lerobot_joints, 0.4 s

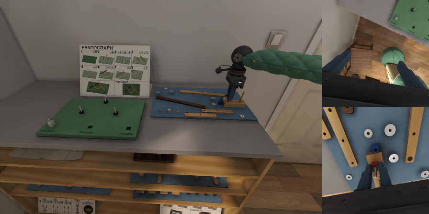R joints 102 62 -102 98 -84 88 -45, 785 -445 65, 0 0 -100, 99 -17 -1, 17. L joints 169 67 -134 101 121 -116 30, 548 541 485, 0 0 -100, 0 -100 0, 110. Torso joints 538. Base. Head -6 34. Camera 148 -10 465, 82 -9 -57, -11 -99 0
{"right_j1.pos": 102.2, "right_j2.pos": 62.3, "right_j3.pos": -101.6, "right_j4.pos": 98.3, "right_j5.pos": -84.5, "right_j6.pos": 88.2, "right_j7.pos": -44.8, "right_grip.pos": 15, "left_j1.pos": 168.8, "left_j2.pos": 67.4, "left_j3.pos": -133.7, "left_j4.pos": 100.8, "left_j5.pos": 121.2, "left_j6.pos": -115.9, "left_j7.pos": 29.7, "left_grip.pos": 100, "t1.pos": 537.8, "forward.pos": 0.0, "left.pos": 0.0, "turn_left.pos": 0.0, "pan.pos": -6.4, "tilt.pos": 34.1}

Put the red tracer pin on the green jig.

{"right_j1.pos": 104.5, "right_j2.pos": 59.8, "right_j3.pos": -101.4, "right_j4.pos": 101.2, "right_j5.pos": -82.6, "right_j6.pos": 89.5, "right_j7.pos": -39.5, "right_grip.pos": 0, "left_j1.pos": 168.8, "left_j2.pos": 67.4, "left_j3.pos": -133.7, "left_j4.pos": 100.8, "left_j5.pos": 121.2, "left_j6.pos": -115.9, "left_j7.pos": 29.7, "left_grip.pos": 100, "t1.pos": 537.8, "forward.pos": 0.0, "left.pos": 0.1, "turn_left.pos": 0.0, "pan.pos": -6.4, "tilt.pos": 34.1}
